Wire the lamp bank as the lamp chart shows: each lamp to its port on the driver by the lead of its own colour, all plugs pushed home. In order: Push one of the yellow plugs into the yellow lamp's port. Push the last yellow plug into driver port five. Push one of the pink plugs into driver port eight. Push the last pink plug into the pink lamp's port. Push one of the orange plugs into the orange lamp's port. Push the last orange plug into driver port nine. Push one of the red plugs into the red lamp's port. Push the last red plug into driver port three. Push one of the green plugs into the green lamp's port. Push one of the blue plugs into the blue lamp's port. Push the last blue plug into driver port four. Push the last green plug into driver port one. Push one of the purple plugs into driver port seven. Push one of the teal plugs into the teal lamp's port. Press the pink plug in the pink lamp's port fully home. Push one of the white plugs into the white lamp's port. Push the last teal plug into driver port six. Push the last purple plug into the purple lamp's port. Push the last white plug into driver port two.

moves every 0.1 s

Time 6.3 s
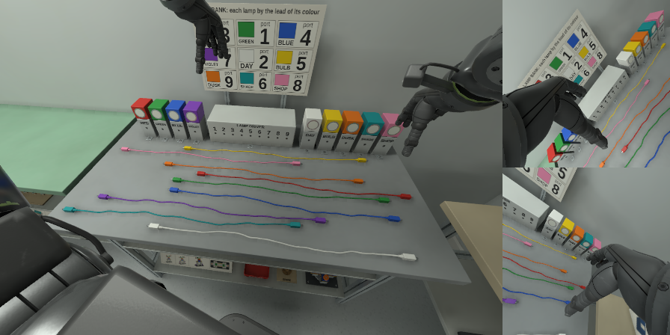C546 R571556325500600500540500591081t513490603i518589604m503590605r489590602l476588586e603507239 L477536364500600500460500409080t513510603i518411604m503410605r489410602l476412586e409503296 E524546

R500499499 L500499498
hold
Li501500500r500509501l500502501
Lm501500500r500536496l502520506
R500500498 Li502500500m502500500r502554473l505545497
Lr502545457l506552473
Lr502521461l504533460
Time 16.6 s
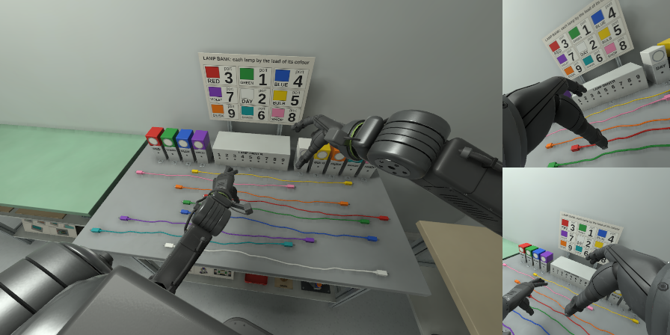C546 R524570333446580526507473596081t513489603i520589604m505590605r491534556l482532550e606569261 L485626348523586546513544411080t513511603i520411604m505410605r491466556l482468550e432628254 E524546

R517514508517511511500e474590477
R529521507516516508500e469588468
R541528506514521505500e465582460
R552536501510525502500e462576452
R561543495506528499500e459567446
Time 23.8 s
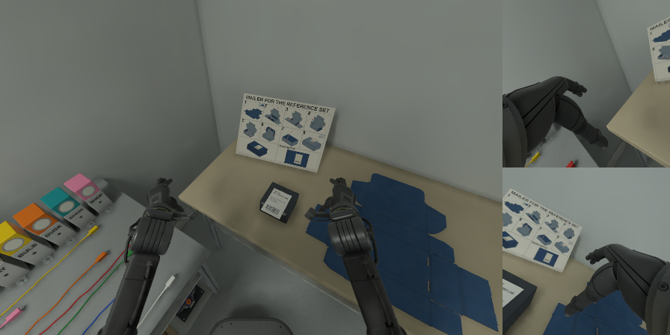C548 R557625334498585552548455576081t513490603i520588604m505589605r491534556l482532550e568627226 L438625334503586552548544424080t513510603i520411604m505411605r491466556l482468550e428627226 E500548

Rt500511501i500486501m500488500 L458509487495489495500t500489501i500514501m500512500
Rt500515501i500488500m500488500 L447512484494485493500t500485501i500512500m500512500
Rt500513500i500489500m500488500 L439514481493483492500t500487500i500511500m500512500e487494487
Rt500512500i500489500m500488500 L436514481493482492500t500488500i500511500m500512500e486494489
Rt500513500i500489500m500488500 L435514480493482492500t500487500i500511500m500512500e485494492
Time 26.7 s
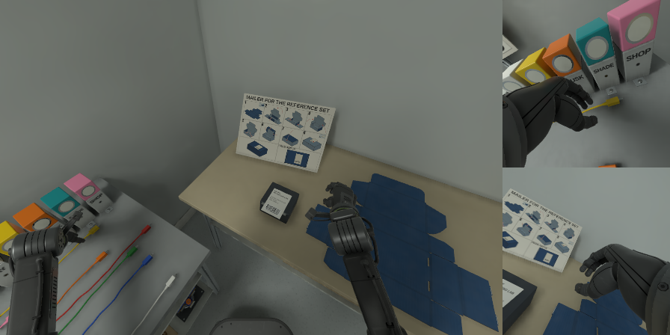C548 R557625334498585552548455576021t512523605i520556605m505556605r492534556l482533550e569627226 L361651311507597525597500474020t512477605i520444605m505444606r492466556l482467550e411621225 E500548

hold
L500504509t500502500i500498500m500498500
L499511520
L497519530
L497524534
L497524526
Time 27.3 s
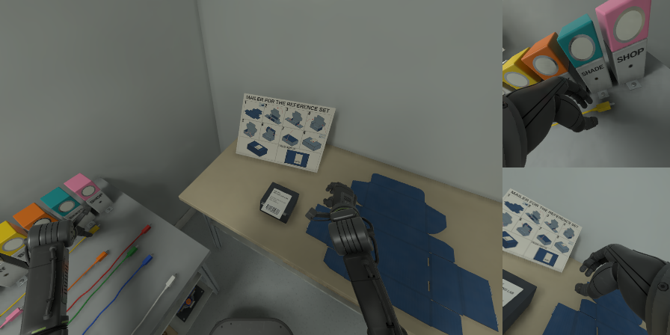C548 R557625333498585552548455576021t512523605i520556605m505556605r492534556l482533550e569627226 L360657319507597524597500474024t512479605i520443605m505442606r492466556l482467550e411622233 E500548

L499521515501500501500
L500513506
hold
hold
hold
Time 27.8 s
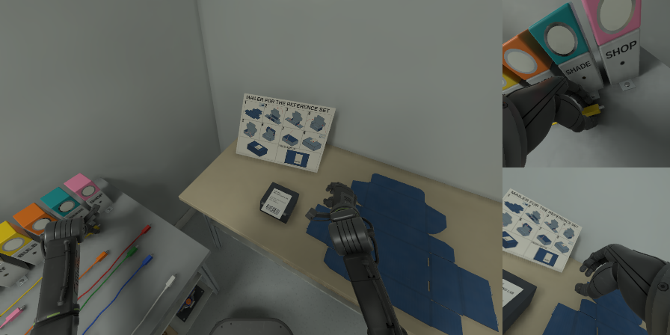C548 R557625333498585552548455576021t512523605i520556605m505556605r492534556l482533550e569627226 L359662323506597525597501474024t512479605i520442605m505442605r492466556l482467550e412622237 E500548

hold
Lt500496500i500503500m500503500
Lt500494500i500505500m500505500
Li500505500m500505500
Lt500495500i500506500m500505500
Lt500495500i500506500m500505500
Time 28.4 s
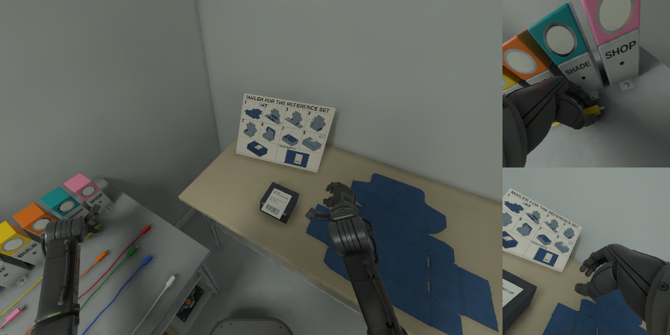C548 R557625334498585552548455576021t512523605i520556605m505556605r492534556l482533550e569627226 L359662323506597525597501474013t512474605i520448605m505447605r492466556l482467550e412622237 E500548

Lt500495500i500506500m500505500
Lt500500499i500506500m500499500
Lt501493498i499503499m500503499
Lt502483494i498507497m499507497r500500498l500500498
Lt503474489i497510495m499512495
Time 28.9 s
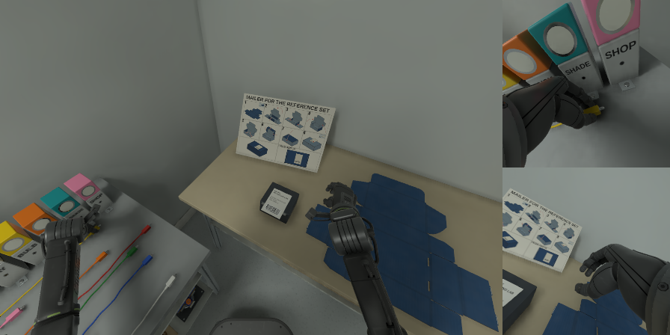C548 R557625333498585552548455576021t512523605i520556605m505556605r492534556l482533550e569627226 L359662323506597525597501474009t512472605i520452606m506449605r492466555l482467550e412622237 E500548

Lt503474488i497512494m499512494r500500497l501500498
Li497513494l501499498
Lt503476489m499512494r500500498
Lr500500498l500500498
Lr500500498l500500498
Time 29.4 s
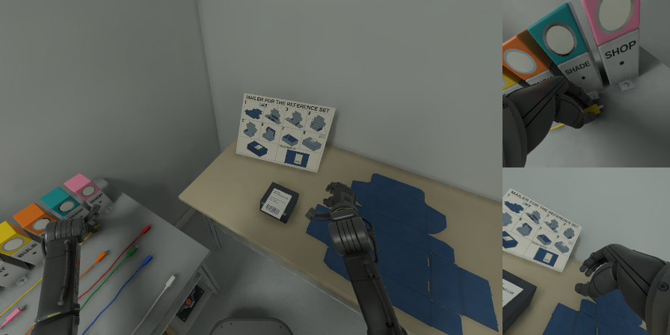C548 R557625333498585552548455576021t512523605i520556605m505556605r492534556l482533550e569627226 L359662323506597525597501474007t512470604i519451605m505450605r492466552l482466547e412622237 E500548

hold
Lr500500498l500500498
L502494497
L506483495
L510471492500499500500t502479492i498512496m500510496r500499498l500499499
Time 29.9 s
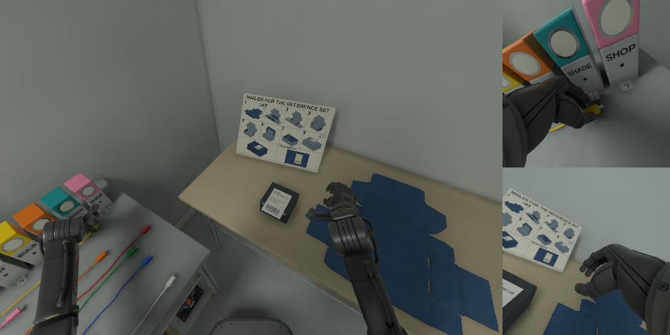C548 R557625333498585552548455576021t512523605i520556605m505556605r492534556l482533550e569627226 L360660322506597525597500474007t512471604i519451605m504450605r492466549l482466544e412622236 E500548

L513462487500497501500t502483494i499510496m500508497l500499499e500500487
L514463479501492503500t502480493i499512496m500509496
L514471471501486505500t502478491i498513495m500511495r500499499l500499499
L512482465501482507500t503475489i497513494m500512494
L510490463501479508500e536512487
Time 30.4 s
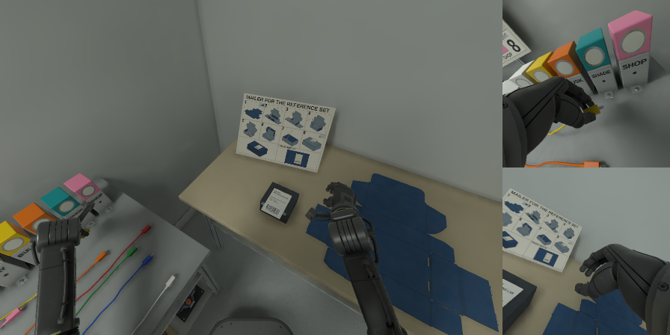C548 R557625334498585552548455576021t512523605i520556605m505556605r492534556l482533550e569627226 L365648313497596527599507489007t512471604i520452605m505450605r492465547l482465543e416624230 E500548

L506495463500477508500r500499499e541513494
L503498463500476508500e544512501
L500499465499475507500e545511509
L496499467499475506500e545509517
L493500469499475505500e543507525
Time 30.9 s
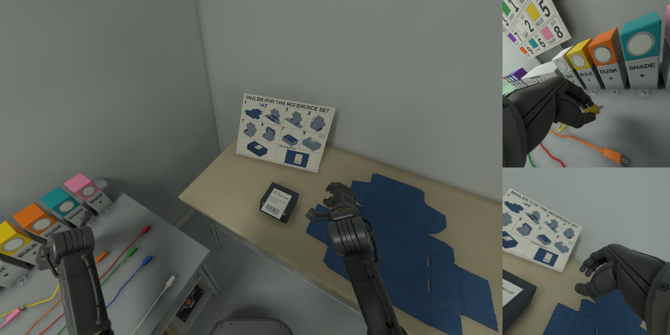C548 R557625334498585552548455576021t512523605i520556605m505556605r492534556l482533550e569627226 L364647299479595523596516523007t512471604i520452605m505450605r492464546l481465543e433629230 E500548

L491500472499475504500e538504531
L490500475499475502500e533502538
L489500479500475500500e527498545
L488500483501475498500e521495550
L487501487502475497500e515491554
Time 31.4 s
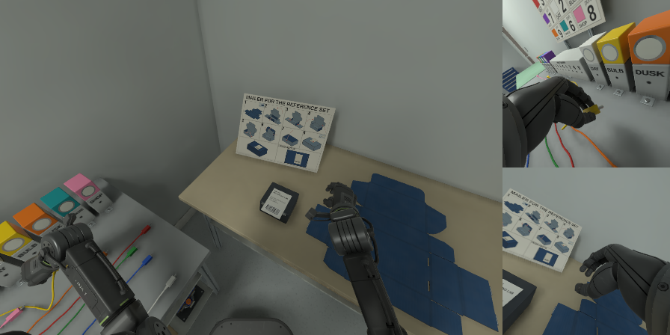C548 R557625333498585552548455576021t512523605i520556605m505556605r492534556l482533550e569627226 L359647289472595515583516554007t512471604i520452605m505450605r492464546l481465543e446629245 E500548

L487501491503475496500e509487557
L486501495504476495500e503483559
L486501500505476494500e496479558
L485502504506477493500e490476556
L487502506506480494500e488476548
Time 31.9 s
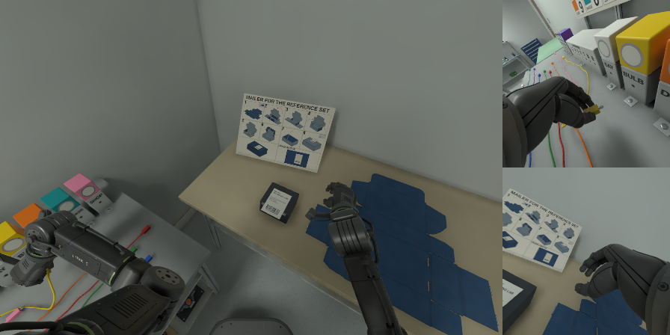C548 R557625333498585552548455576021t512523605i520556605m505556605r492534556l482533550e569627226 L353648288476596512561505579007t512471604i520452605m505450605r492464546l481465543e447623268 E500548

L489501506505484495500e488480538
L493500504504489497500e491486525
Lt502479491i498511495m499510495e495492514
Lt502481492i498510496m500509496
Lt502482494i499509497m500508497
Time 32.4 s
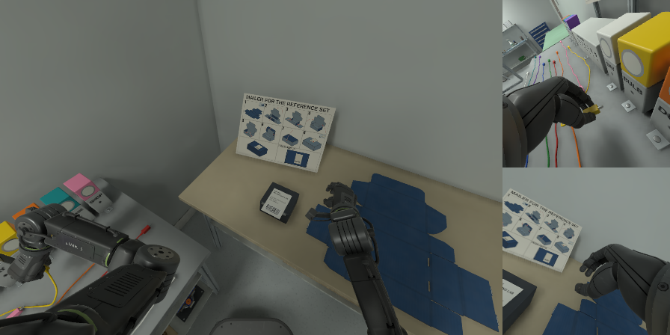C548 R557625333498585552548455576021t512523605i520556605m505556605r492534556l482533550e569627226 L351648290477596513551500586008t512471604i519452605m505450605r492464546l481465543e444617278 E500548

hold
hold
hold
hold
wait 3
L493503503500496499500
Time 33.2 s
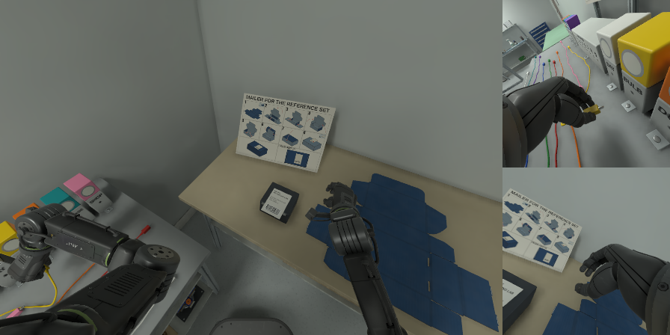C548 R557625333498585552548455576021t512523605i520556605m505556605r492534556l482533550e569627226 L351648290477596513550500586008t512471605i521452605m506449605r492464546l481465543e444617278 E500548

L485507507499492499500e481487516
L477510512499488498500e471479524
L474510514499488498500t502481492i497510496m499510495e467474526
L475507514500491499500t503478491i497511496m499511495e469475523
L479503512500495500500t503476489i497512495m499512494e474478518
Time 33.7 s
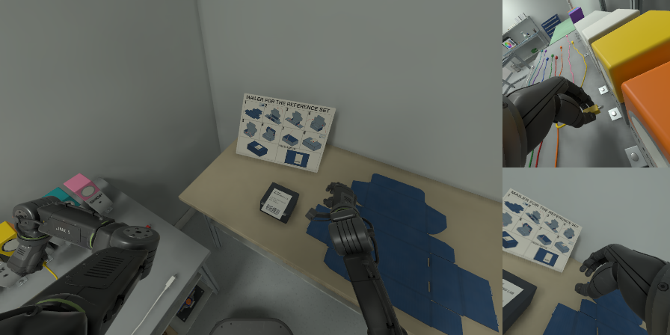C548 R557625333498585552548455576021t512523605i520556605m505556605r492534556l482533550e569627226 L342652295478597509538500593007t512471605i520451606m505450605r492464546l481465543e434609286 E500548

L485500509500498500500t503475489i498513495e482482514
L490499506e488486510
L494499504t503479491i498512495m499511495e492490508
L495499503t502483493i498509496m499509496e495492506
L496499502e496492506
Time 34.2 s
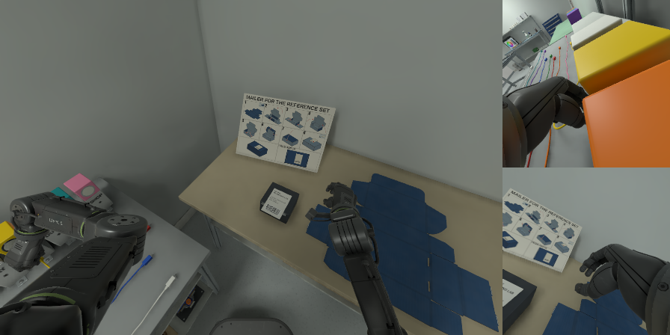C548 R557625333498585552548455576021t512523605i520556605m505556605r492534556l482533550e569627226 L338652297478597508537500593008t511471605i521452605m505450605r492464546l481465543e428604290 E500548

L497499502t502482493e496492506
Lt504480493
Lt504478491i497510496m500510495
Lt505476490i497512496m500511495
Lt505475489i497512495m500512494
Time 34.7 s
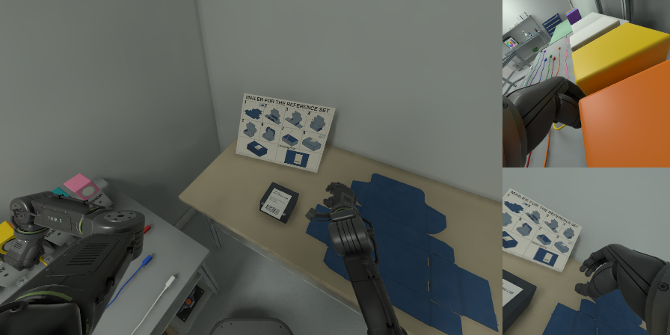C548 R557625333498585552548455576021t512523605i520556605m505556605r492534556l482533550e568627226 L337652298478597508537500593007t511471604i520452605m505450605r492464546l481465543e427602292 E500548

hold
Li497513495
L498500501t507465480i496518491m499517490r499500501
L498500502t508460474i496522489m498521488
L497500504t509459473i495523488m499521487e496494504
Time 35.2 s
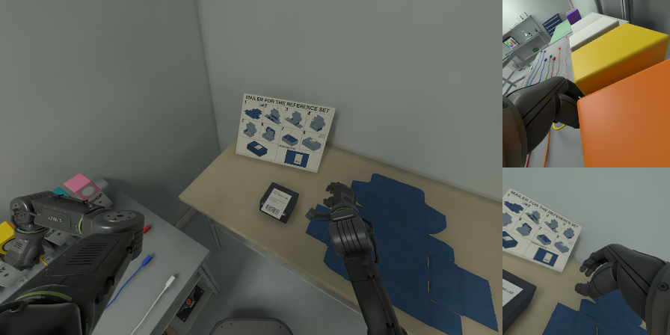C548 R557625333498585552548455576021t512523605i520556605m505556605r492534556l482533550e568627226 L337652298478597508537500593006t511470604i521452605m504450605r491464547l481465543e427602292 E500548

L496500505e495491506
L495501506r500500499e494491505
L494501505
L493501505
L493501504
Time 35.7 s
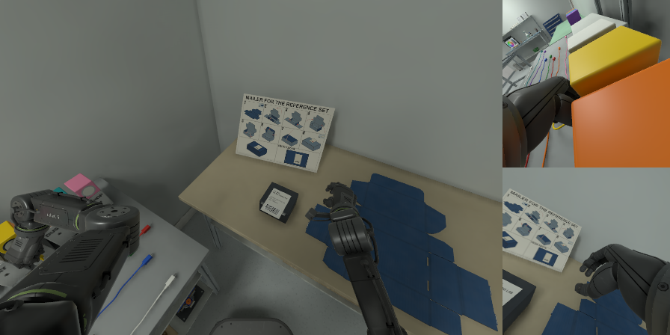C548 R557625334497585552548455576021t512523605i520556605m505556605r492534556l482533550e568627227 L335652300478597508536500593006t510469604i520451606m505450605r491464547l481465543e425599294 E500548

L493502504
L495502504i495524487
L497502504
L498502505
L498501505
L497501504
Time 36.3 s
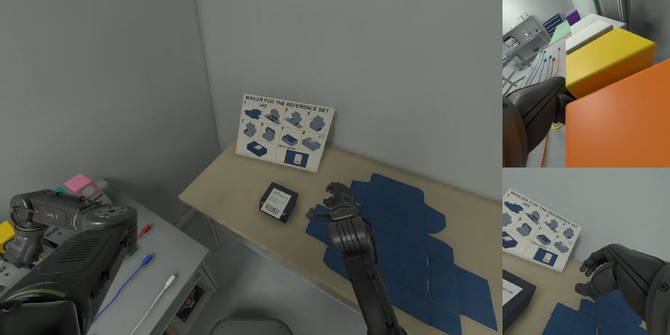C548 R557625334498585552548455576021t512523605i520556605m505556605r492534556l482533550e568627227 L335652300478597508536500593006t510469603i520451606m505449605r491464547l481465543e424599294 E500548

Lt511461474i495525486m498523486
hold
R499500501
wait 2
L500501501t507478490i498514494m499513494
L501500499500500500500t501500500i500501500m500501500
L501500498t500501500i500499500m500499500
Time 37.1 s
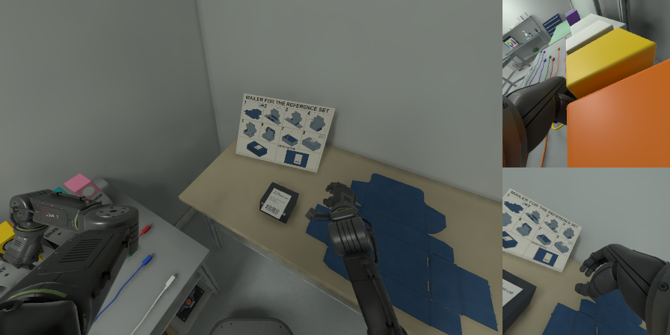C548 R557625334498585552548455576021t512523605i520556605m505556605r492534556l482533550e568627226 L335652300478597508536500593009t510470604i519450606m506448606r491464547l481465543e425599294 E500548

Lt500501500i500499500m500499500
L501499499t500501499i500498499m500499499
L502497498t500502500i500498500m500498500
L506490496t501507500i500494499m500494499r500501503l500501503e509495507
L512482492500501500500t502506501i500495500e519490513
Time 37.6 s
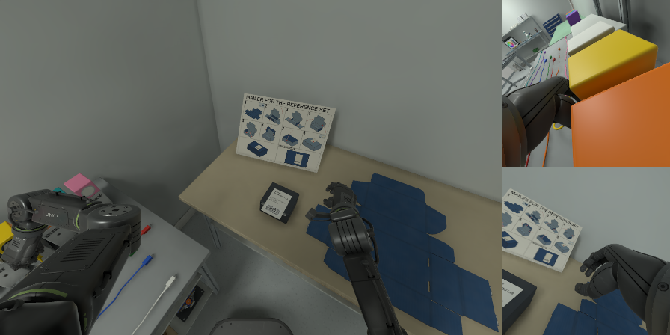C548 R557625333498585552548455576021t512523605i520556605m505556605r492534556l482533550e569627226 L336651299478597508536500593018t510475604i519445605m506443605r491465548l481465544e427599294 E500548

L523476487501504500500i500497500m500498500r500501506l501502505e534491515
L532474481500507501500t502501500m500502500r500500504l501501503
L537476477500510501500r500500502l500500502e551505504
L536480477500510502500t501500500r500500502l500500501e548507499
L529485481500509501500l500500501e537506497
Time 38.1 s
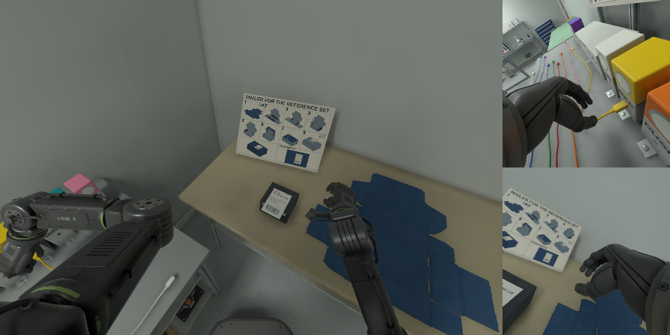C548 R557625333498585552548455576021t512523605i520556605m505556605r492534556l482533550e569627226 L349641291478597512547500589021t512477604i519443606m506444605r491465553l481466548e443598298 E500548

L520490486500506501500
L512494491500504500500r500500501l501500501
L507497495r500500501
L504498497
Ll500500501
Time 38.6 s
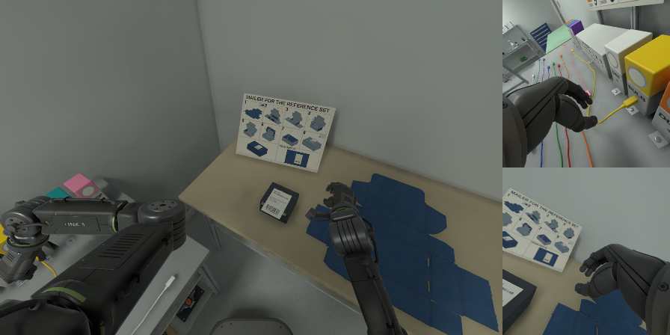C548 R557625333498585552548455576021t512523605i520556605m505556605r492534556l482533550e569627226 L353639289478597513551500586021t512478604i519443606m506444605r491465555l482467549e451599297 E500548

Lr500501501
Ll500501501
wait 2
Le500507494
Le498520484
Le495530474
Le492535468
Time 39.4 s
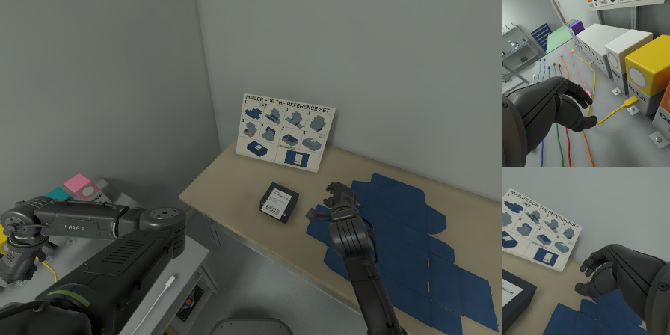C548 R557625333498585552548455576021t512523605i520556605m505556605r492534556l482533550e569627226 L353639288478597513550500586021t512477604i519443606m506444605r491466556l482468550e450604293 E500548

Le490535465
L503499501499504503500e496530467
L506498503497507506500e504525469
L511497507496512509500e512523467
L514496509494515512500e514525461
